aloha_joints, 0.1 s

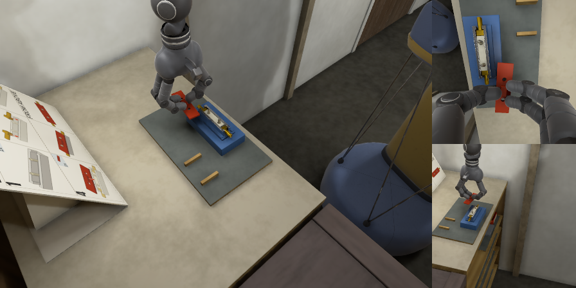R joints 110 32 -117 90 -73 16 140, 857 -222 883, 2 0 -100, 99 12 1, 6, tips 0 -16 158, 15 13 160, -15 13 159. Torso joints 584. Base. Camera 998 319 1422, -23 -57 -79, -91 41 -2
[1.926, 0.559, -2.050, 1.572, -1.278, 0.280, 2.435, 0.04, 0.000, -0.016, 0.158, 0.015, 0.013, 0.160, -0.015, 0.013, 0.159, 0.584, 0.000, 0.000, 0.000]

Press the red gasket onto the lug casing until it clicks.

[1.932, 0.548, -2.024, 1.654, -1.285, 0.276, 2.452, 0.01, 0.000, -0.013, 0.157, 0.015, 0.011, 0.159, -0.015, 0.012, 0.159, 0.585, 0.000, 0.000, 0.000]
